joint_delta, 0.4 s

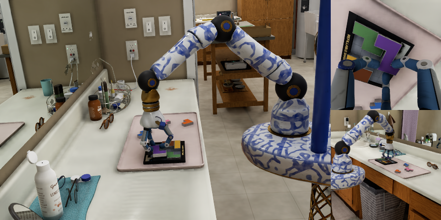R joints -20 42 27 86 -19 58 30, 472 325 33, -2 2 -100, 93 36 -2, 28, tips 0 -23 132, 19 11 133, -17 10 132. Torso joints 488. Base. Camera -143 1350 591, 45 -83 -33, -89 -46 -7

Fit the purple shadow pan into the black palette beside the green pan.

R499492494519497474517485t500502499i494497497m505500498
